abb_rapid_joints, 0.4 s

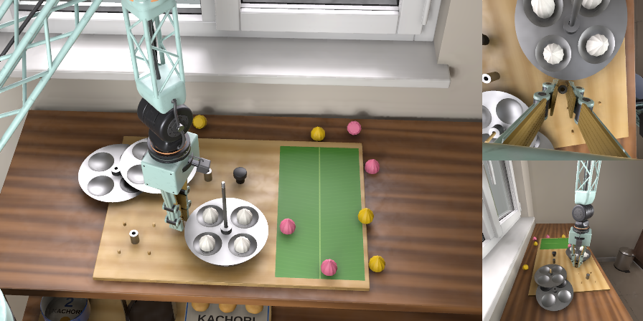R joints 42 48 131 3 0 63, 449 -378 47, 0 0 -100, -95 31 0, 19. Torso joints 228. Base. Camera -663 -647 1509, 66 7 -75, 8 -100 -2
MoveAbsJ [42.1,48.2,131.3,3.0,0.4,62.8], vmax, fine, tool0;
g_MoveTo 18.9;
Set_torso [227.5];
Set_base [0.0,0.0,0.0];

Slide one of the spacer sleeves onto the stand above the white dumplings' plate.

MoveAbsJ [41.8,48.0,131.5,3.3,0.4,62.9], vmax, fine, tool0;
g_MoveTo 9.6;
Set_base [0.0,0.1,0.0];
